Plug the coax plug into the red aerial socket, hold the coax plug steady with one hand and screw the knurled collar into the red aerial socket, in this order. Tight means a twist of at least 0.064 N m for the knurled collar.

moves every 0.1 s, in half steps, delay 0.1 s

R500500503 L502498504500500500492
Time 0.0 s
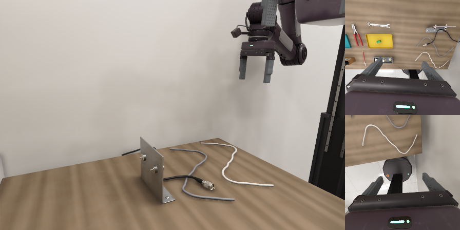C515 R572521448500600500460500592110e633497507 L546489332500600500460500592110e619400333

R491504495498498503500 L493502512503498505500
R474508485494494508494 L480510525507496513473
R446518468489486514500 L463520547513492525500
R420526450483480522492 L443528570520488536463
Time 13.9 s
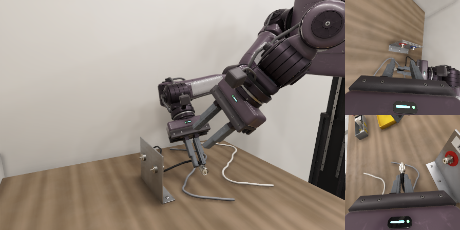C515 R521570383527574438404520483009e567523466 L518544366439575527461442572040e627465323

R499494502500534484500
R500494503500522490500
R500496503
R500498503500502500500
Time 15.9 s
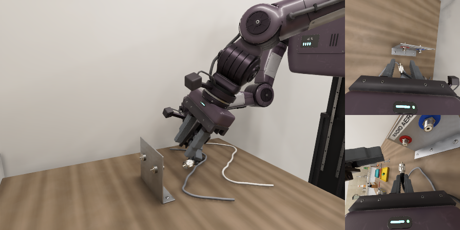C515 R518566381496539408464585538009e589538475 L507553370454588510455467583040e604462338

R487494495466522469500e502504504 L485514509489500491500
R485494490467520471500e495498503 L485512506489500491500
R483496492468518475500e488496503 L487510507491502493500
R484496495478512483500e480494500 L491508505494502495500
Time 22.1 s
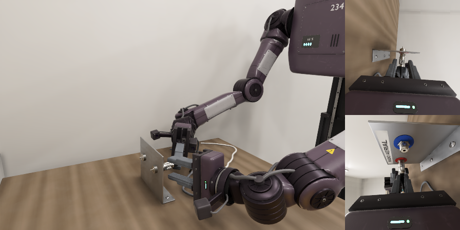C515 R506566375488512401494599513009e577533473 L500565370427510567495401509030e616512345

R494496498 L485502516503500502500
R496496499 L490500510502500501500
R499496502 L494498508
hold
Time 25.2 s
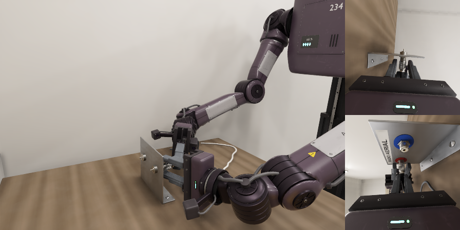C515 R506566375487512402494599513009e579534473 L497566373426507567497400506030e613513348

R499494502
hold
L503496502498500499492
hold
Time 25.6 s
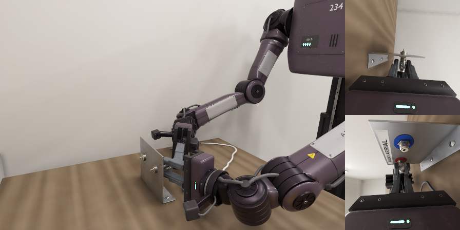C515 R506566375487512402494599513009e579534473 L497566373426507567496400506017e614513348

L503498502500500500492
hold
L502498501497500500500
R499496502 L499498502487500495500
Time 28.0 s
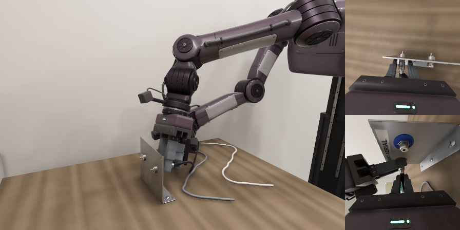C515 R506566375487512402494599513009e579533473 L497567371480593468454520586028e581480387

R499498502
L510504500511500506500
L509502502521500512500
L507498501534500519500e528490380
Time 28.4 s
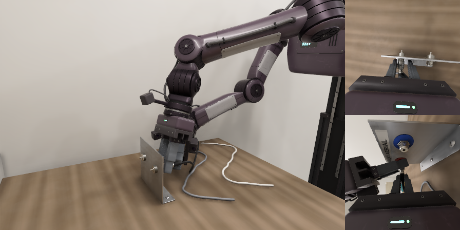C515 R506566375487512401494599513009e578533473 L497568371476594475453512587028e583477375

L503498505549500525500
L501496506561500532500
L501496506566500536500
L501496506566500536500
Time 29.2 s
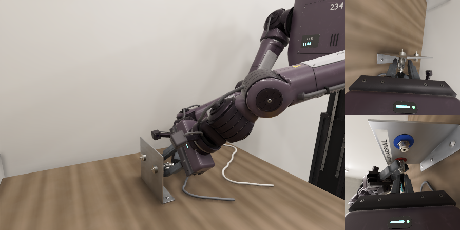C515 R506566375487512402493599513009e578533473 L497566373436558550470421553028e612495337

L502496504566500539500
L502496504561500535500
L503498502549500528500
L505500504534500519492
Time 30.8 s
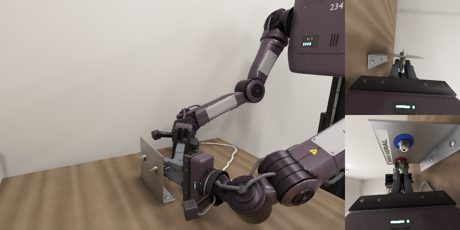C515 R506566375487512402493599513009e578533473 L497566373427510567495401510017e614513348

L499500502462500478500e503446451
L499502502451500472500
L500502500445500470500
R500498503 L500502500445500470500
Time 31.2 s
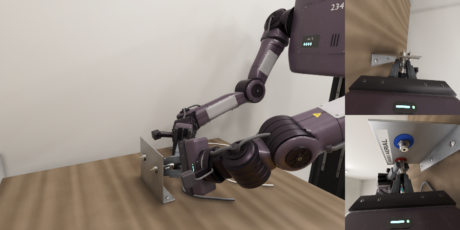C515 R506566375487512402494599513009e578533473 L497567373432547557476413544017e614499338

L500502500445500470500
L500500500447500471500
L500500500447500471500e435440538
L501500498444500471500
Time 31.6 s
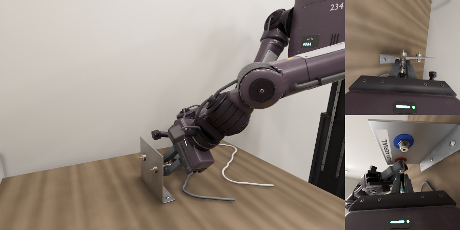C515 R506566375487512402493599513009e579533473 L497567372448580529459446574017e604485340

L501500498444500471500
L501500498445502470500
L501500498445502470500
L501498498447500471500
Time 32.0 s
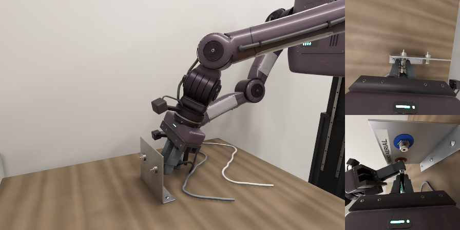C515 R506566375487512402494599513009e579533473 L498568371468594491453492588017e588477361

L501498498457500477500
L500496500468500485511
L499494502484502495500
hold
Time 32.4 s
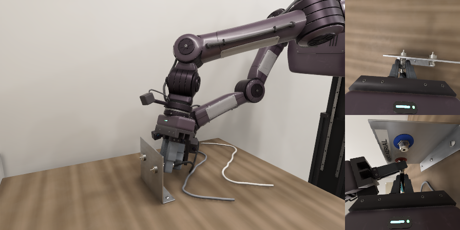C515 R506566375487512402494599513009e578533473 L497568370481593467453521586022e582481387

hold
L508502503504500501500
L510502503513500505500
L510500503521500512500
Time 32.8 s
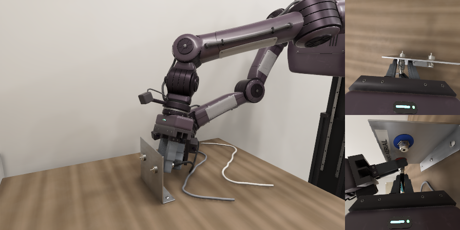C515 R506566375487512401494599513009e578533473 L497568371479593471453516587028e582480381

L504498501535500520500
L503500505549500528500
L501496506560500534500
L499496507566500536500e582536389
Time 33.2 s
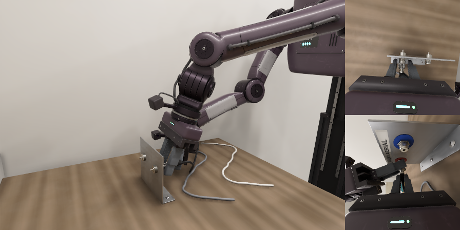C515 R506566375487512402494599513009e579533473 L497568372461592503454478586028e593480352

L499496507567500535500
L501496508566500536500
L501496506567500537500
L499496504567500537500
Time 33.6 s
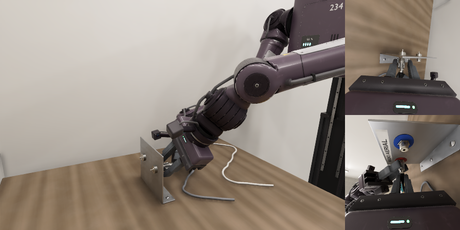C515 R506566375487512402493599513009e579534473 L497567373440567543466429562028e610492337

L499494504566500539500
L500494503566500539500
L503496502560500534500
L505498504547500527500
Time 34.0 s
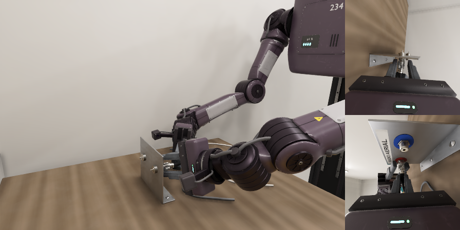C515 R506566375487512402493599513009e579534473 L496565373427522565489403521028e616509343

L505500504531500519492
L503500505514500508500
hold
L503498502
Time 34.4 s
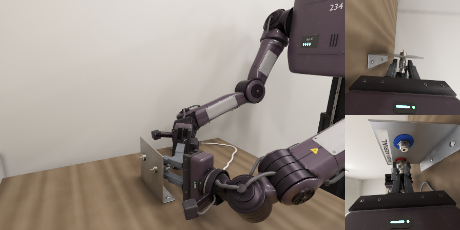C515 R506566375487512402493599513009e579534473 L497565373426507567497400507024e614514349

L503500502500500500492
L502498504500500500492
L502498504
hold
L502498504500500500492
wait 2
L500498503488500493500
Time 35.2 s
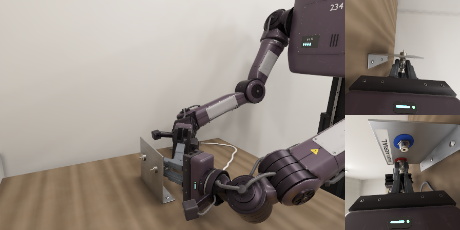C515 R506566375487512402493599513009e579534473 L497566373426507567497400506017e614514349

L500500503474500487500
L500500503460500479500e503448454
L500502503451500472500
L500502503447500471500
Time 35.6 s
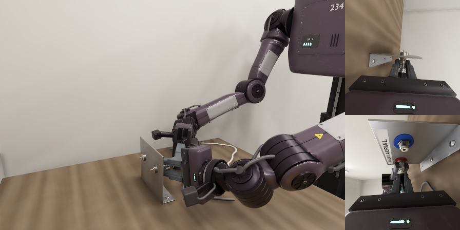C515 R506566375486512402494599513009e579534473 L497566373429531563484406529017e615504339

L502502501445500470500
L502502501445500470500
L502502501447500471500e445436518
L502502501445502470500
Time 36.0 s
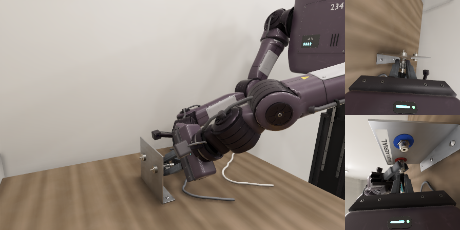C515 R506566375487512402494599513009e579533473 L497567372441569541465432564017e608489338

L502500501445502470500
L503500500445500470500
L503500500445502470500
L503500500445502470500
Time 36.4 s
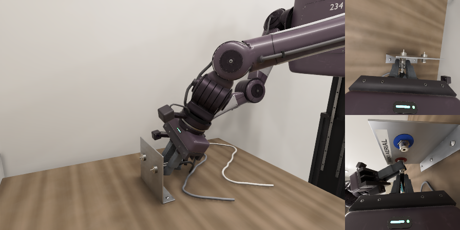C515 R506566375487512402494599513009e579533473 L497568371460592506454475585017e592479353

L503500500448500472500
L503498500457500477500
L502496501470502484511
L500496503485502493500
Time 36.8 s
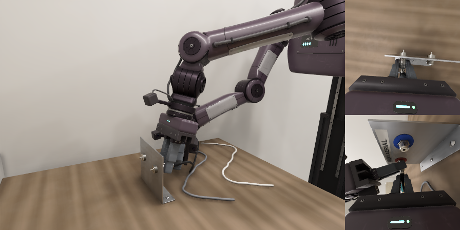C515 R506566375487512402494599513009e579533473 L498568371479594472453516587017e582480382

L500494503
hold
L507502501
L509504502511500506500
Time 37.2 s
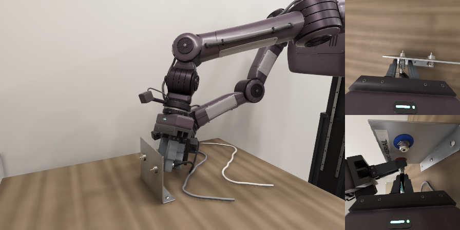C515 R506566375487512402494599513009e579533473 L497567371480593468454520586028e582481385

L508500503523500513500
L504498501537500521500
L503500505550500527500
L502498507559500531500
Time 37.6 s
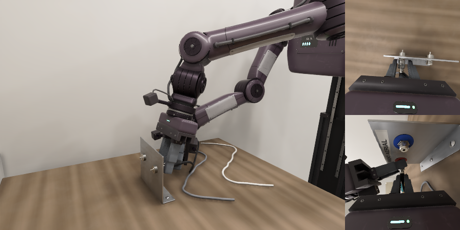C515 R506566375487512402494599513009e579533473 L497568371470594487453497588028e589479359

L501496508564500535500
L499496507567500537500
L498494506567500537500
L499494504567500537500
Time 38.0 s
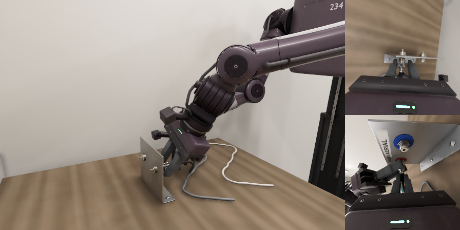C515 R506566375487512402493599513009e579533473 L497567373447579530460446574028e607490339

L499494504567500537500e550570491
L500496503567500537500
L499494504566500539500
L502496504560500534500
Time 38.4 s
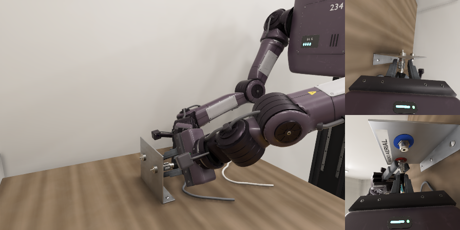C515 R506566375487512402493599513009e579534473 L496566373431539560480409536028e616506340

L506498502547500527500
L505498504531500519492
L505500504514500508500
hold
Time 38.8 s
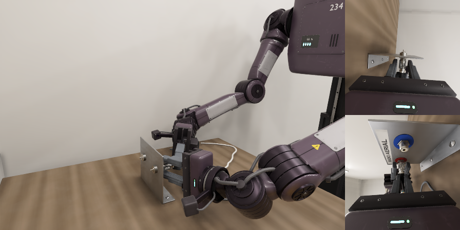C515 R506566375487512402493599513009e579534473 L497566373427508568496400507028e614514349

L502496501502498501500
L502496501500498500492
L502498504500500500500
hold
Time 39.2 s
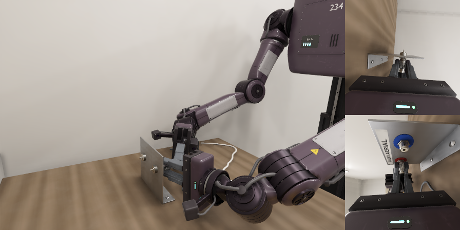C515 R506566375487512402493599513009e579534473 L497566373426507567497400506017e614515349

hold
L502498504500500500493
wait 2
L502498504488500493500
L500500503473500486500
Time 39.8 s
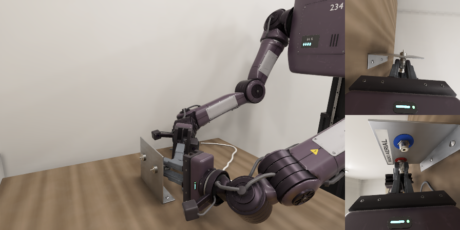C515 R506566375487512402493599513009e579534473 L497566373426510567495401509017e615514348

L500500503459500478500
L500502503450500473500
L502502501447502471500e482430468
L503502502445502470500
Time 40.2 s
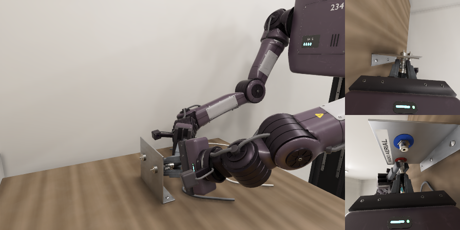C515 R506566375487512402494599513009e579534473 L497567373432547557476413543017e615501338

L503502502445500470500
L503502502445502470500
L503500502447502471500
L503500502447500471500e429444551
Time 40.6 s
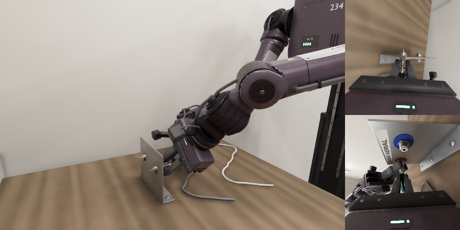C515 R506566375487512402494599513009e579534473 L497567372447580529459447574017e605488340

L504500501445502470500
L503500500445502470500
L503500500445502470500
L503498500447502471500
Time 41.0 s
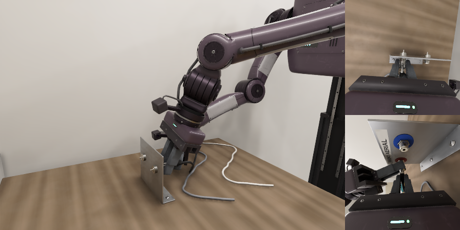C515 R506566375487512402494599513009e579534473 L498568371468594491452493588017e588479360

L503498500457500477500
L503496500470500484511
L502494501485502493500
L502494504
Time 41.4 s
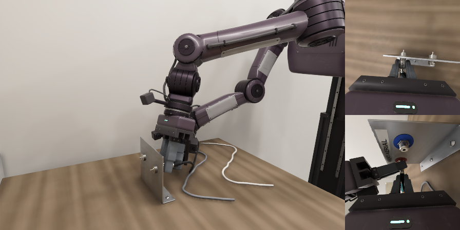C515 R506566375487512402494599513009e579533473 L498568370481593467453521586017e582482385

hold
L505498504
hold
L508502503502500501500
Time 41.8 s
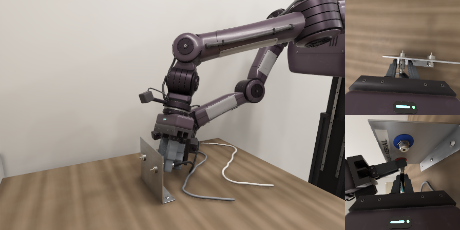C515 R506566375487512402494599513009e579533473 L497567371480593468454520586028e582481385

L509504502511500506500
L507500501521500512500
L506498499534500519500
L503498505549500525500
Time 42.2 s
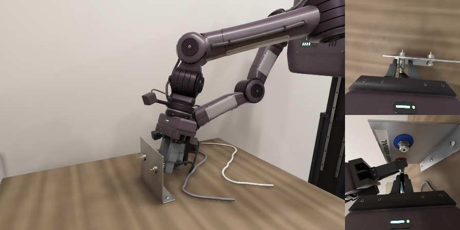C515 R506566375487512402494599513009e579534473 L497568371472594482453503588028e585479367

L502498507559500531500
L501496506564500535500
L501496506567500537500
L499496504567500537500e576558442
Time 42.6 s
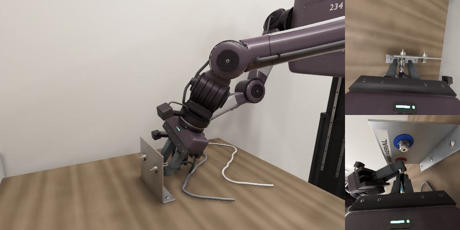C515 R506566375487512402493599513009e579534473 L497567373450583524458453577028e603487342

L499496504567500537500
L498494506567500537500
L499496504566500536500
L500494503566500539500
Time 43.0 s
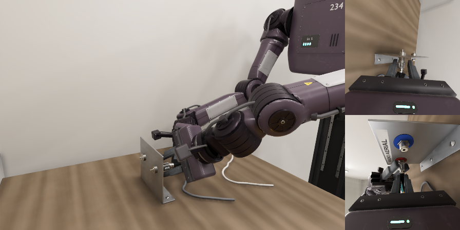C515 R506566375487512402493599513009e579534473 L496566373432547557476413543028e615502338

L502496504561500535500
L505500504547500527500
L505498504532500520492
hold
